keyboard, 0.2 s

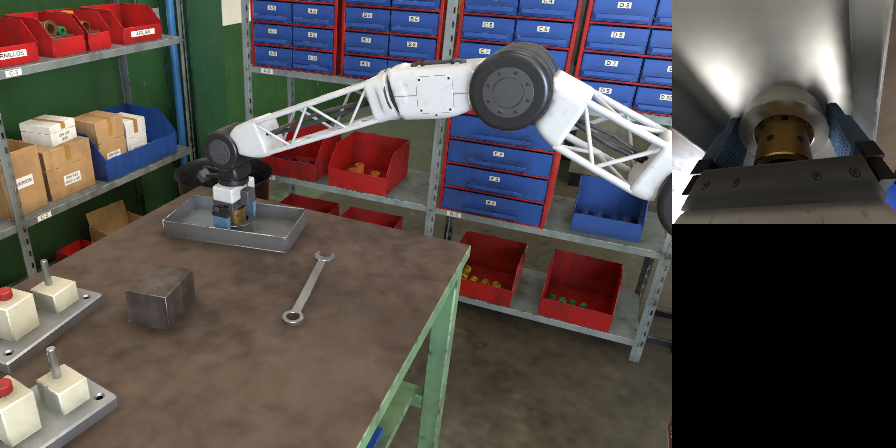R -223 605 1246, 0 100 0, 42 0 91, 94. Camera 1506, 1 44 90, 100 -3 0

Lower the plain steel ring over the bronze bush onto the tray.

> d1 r8
